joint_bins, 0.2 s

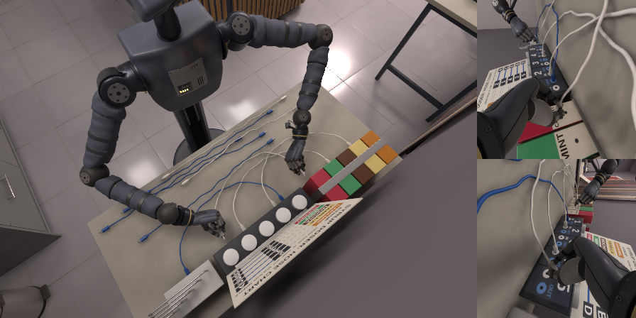R joints 26 47 -42 99 78 -33 -96, 576 -170 938, 77 10 -63, -13 99 0, 4, tips 16 33 125, 16 59 126, 7 44 68, -10 41 61, -22 40 55. L joints 58 68 -96 109 -18 -10 23, 539 244 937, 79 8 -60, -10 99 0, 3, tips 16 -34 124, 16 -60 125, 6 -44 65, -10 -42 58, -21 -41 52. Torso joints 798. Base. Camera 718 -151 1937, -34 18 -92, 52 85 -2

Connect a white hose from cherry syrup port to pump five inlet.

138 123 124 116 138 111 124 0 128 127 128 128 128 128 128 128 129 128 128 129 128 128 129 138 124 117 120 137 135 127 0 128 127 128 128 128 128 128 128 128 128 128 128 128 128 128 128 128 128 128
